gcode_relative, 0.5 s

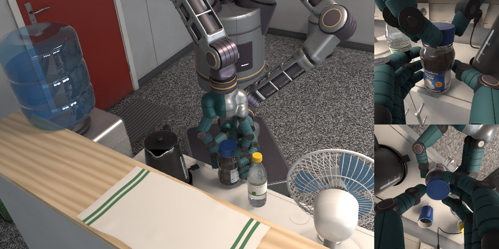R 747 -186 984, -1 0 -100, 9 100 0, 58, tips 0 -41 231, 37 24 233, 0 45 235, -37 26 234. L 743 -180 884, 88 -45 -16, -46 -89 1, 65, tips 0 49 231, 37 -45 234, 0 -44 234, -37 -47 234. Camera 1779 -384 1870, -80 6 -60, 15 98 -11

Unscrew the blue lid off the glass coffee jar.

T1 G91 G1 X3.1 Y-0.1 Z0.9 A0.4 B-0.5 C55.2 S43.0
T2 G91 G1 X0.0 Y-0.7 Z-0.1 A0.0 B0.0 C0.0 S49.9
